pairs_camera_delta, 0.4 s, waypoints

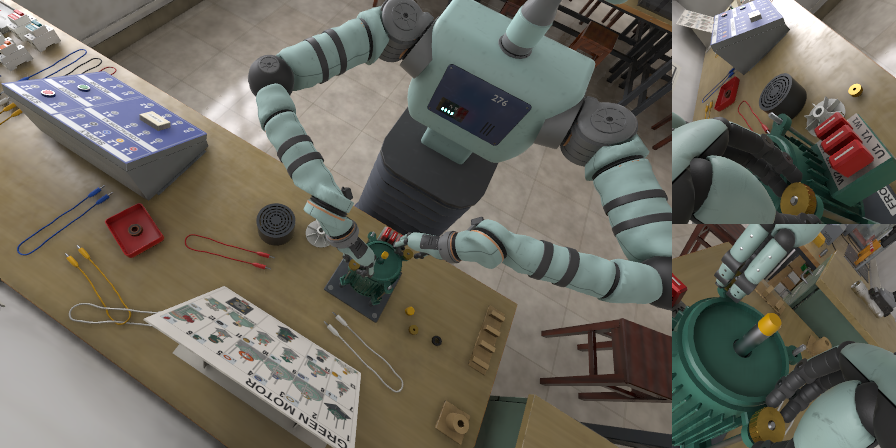R 43 91 734, -16 43 89, 81 58 -13, 24, tips 11 21 104, 20 57 105, 4 57 105. L 176 69 767, -13 44 89, 93 35 -4, 24, tips 14 -21 105, 20 -57 105, 5 -58 105. Base. Camera 1659, 15 -43 -89

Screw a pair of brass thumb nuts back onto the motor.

R: position x=+1 y=+0 z=+0 rotation rx=+7.8 ry=-21.6 rz=-45.5 grip=+2 thumb thumb_x=+1 thumb_y=-1 thumb_z=+0 index index_x=+0 index_y=+1 index_z=+0 middle middle_x=+1 middle_y=+1 middle_z=+0 | L: position x=-1 y=+0 z=-1 rotation rx=+7.0 ry=-22.1 rz=-44.7 grip=+1 thumb thumb_x=+0 thumb_y=+0 thumb_z=+0 index index_x=+0 index_y=+1 index_z=+0 middle middle_x=+0 middle_y=+0 middle_z=+0 | base forward=+0 left=+0 turn_left=+0.0
